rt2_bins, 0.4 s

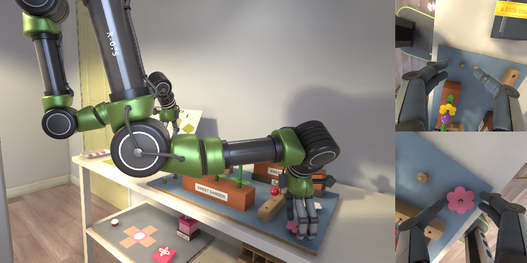R 471 -445 799, 6 -6 -100, -70 -71 0, 65, tips 0 -41 146, 12 41 147, -12 40 147. L 448 79 925, -2 8 -100, 96 27 0, 47, tips 0 33 145, 12 -31 147, -12 -32 147. Camera -75 -640 1114, 68 71 -16, 72 -69 3

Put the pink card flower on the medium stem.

0 128 128 127 128 128 128 133 128 129 128 128 127 127 128 127 127 128 128 128 128 128 128 159 128 128 128 128 128 128 128 128 128
